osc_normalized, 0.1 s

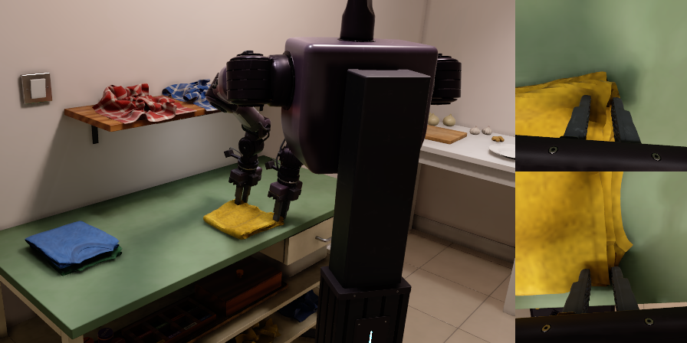R 464 21 807, 9 11 -99, 56 -83 -4, 24. L 615 116 806, 14 10 -99, 55 -83 0, 24. Base. Camera -1006 477 1492, 91 -23 -33, -23 -97 4

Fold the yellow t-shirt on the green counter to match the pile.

[-0.004, 0.005, -0.002, 0.000, 0.000, 0.000, 0.65, -0.007, 0.007, 0.002, 0.001, 0.004, -0.001, 0.65, 0.000, 0.000, 0.000]
